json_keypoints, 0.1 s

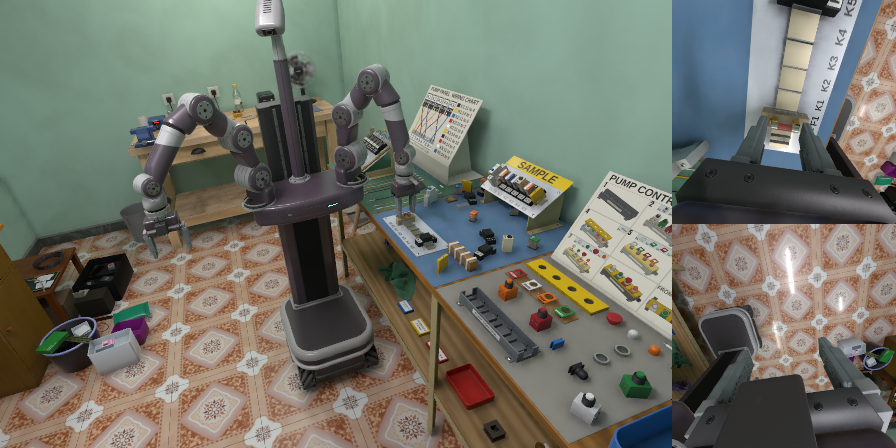R 240 -497 141, 0 0 -100, 0 -100 0, 94. L 235 330 56, 1 0 -100, -2 -100 0, 45. Base. Camera 1386 -256 776, -83 22 -51, 31 94 -10
{"right": {"points": [240.6, -496.8, 260.7, 240.4, -439.7, 140.7, 240.4, -553.7, 140.6]}, "left": {"points": [233.9, 329.8, 176.3, 234.9, 297.3, 56.4, 235.9, 362.0, 56.3]}, "base": [0.0, 0.0, 0.000]}

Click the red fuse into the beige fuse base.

{"right": {"points": [240.5, -496.9, 260.6, 240.4, -439.8, 140.6, 240.4, -553.8, 140.6]}, "left": {"points": [233.1, 329.2, 184.2, 234.4, 296.7, 64.2, 235.4, 361.5, 64.2]}, "base": [-0.1, 0.0, 0.000]}
